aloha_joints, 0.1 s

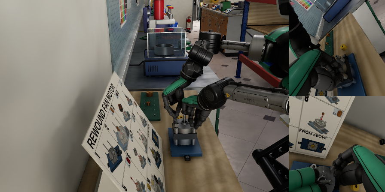R joints 102 32 -86 110 67 -93 98, 491 -27 958, -14 14 -98, 93 -33 -18, 0, tips 16 47 121, 23 50 123, 5 45 120, -10 43 56, -22 42 51. L joints 122 55 -114 123 108 -31 -24, 435 34 952, 16 -16 -97, -17 97 -19, 0, tips 18 -41 123, 25 -57 126, 5 -48 121, -10 -43 56, -22 -42 51. Torso joints 211. Base. Camera 573 762 1363, 3 -92 -39, -100 -2 -3
[2.121, 0.967, -1.992, 2.151, 1.891, -0.544, -0.424, 0.00, 0.018, -0.041, 0.123, 0.025, -0.057, 0.126, 0.005, -0.048, 0.121, -0.010, -0.043, 0.056, -0.022, -0.042, 0.051, 1.785, 0.558, -1.509, 1.917, 1.169, -1.618, 1.712, 0.00, 0.016, 0.047, 0.121, 0.023, 0.050, 0.123, 0.005, 0.045, 0.120, -0.010, 0.043, 0.056, -0.022, 0.042, 0.051, 0.211, 0.000, 0.000, 0.000]

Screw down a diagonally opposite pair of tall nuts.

[2.125, 0.958, -1.993, 2.153, 1.889, -0.546, -0.412, 0.00, 0.018, -0.040, 0.123, 0.026, -0.058, 0.126, 0.005, -0.049, 0.121, -0.010, -0.042, 0.056, -0.021, -0.041, 0.051, 1.780, 0.564, -1.511, 1.914, 1.168, -1.611, 1.703, 0.10, 0.015, 0.031, 0.124, 0.024, 0.062, 0.125, 0.006, 0.063, 0.125, -0.010, 0.040, 0.066, -0.021, 0.040, 0.058, 0.211, 0.000, 0.000, 0.001]
